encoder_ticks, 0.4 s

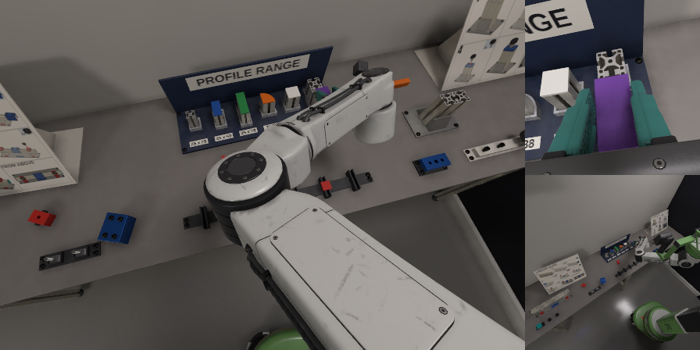R joints -46 61 103 92 -4 -63 96, 945 -8 112, 80 17 -57, 21 -98 0, 37. Torso joints 579. Base. Camera 498 193 654, 36 -1 -93, -4 -100 0
1529,2740,3220,3094,2003,1329,3142,37,579,0,0,2048

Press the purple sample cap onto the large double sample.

1574,2755,3189,2991,1972,1395,3162,26,579,0,0,2048
